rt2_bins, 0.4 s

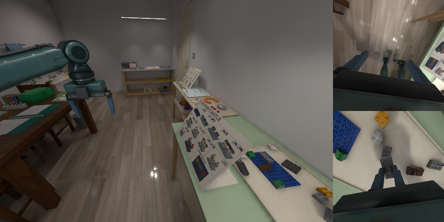R 138 -652 92, 0 0 -100, -66 -75 0, 25. L 533 184 345, 0 0 -100, 0 -100 0, 110. Base. Camera 118 -17 570, 85 -16 -51, -19 -98 0

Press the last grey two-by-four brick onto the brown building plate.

0 190 134 125 128 128 183 254 128 128 128 128 128 128 0 128 128 128
